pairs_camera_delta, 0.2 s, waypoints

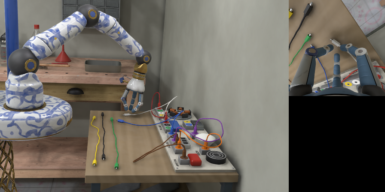R -67 59 1698, -25 95 18, 87 14 46, 21, tips 0 -19 147, 16 9 147, -16 9 147. Base. Camera 562, 6 -96 -27

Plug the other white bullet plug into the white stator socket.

position x=-6 y=+10 z=+7 rotation rx=-0.1 ry=+4.9 rz=+1.0 thumb thumb_x=+0 thumb_y=+0 thumb_z=+1 index index_x=+0 index_y=+0 index_z=+0 middle middle_x=+0 middle_y=+0 middle_z=+0 | base forward=+0 left=+0 turn_left=+0.0
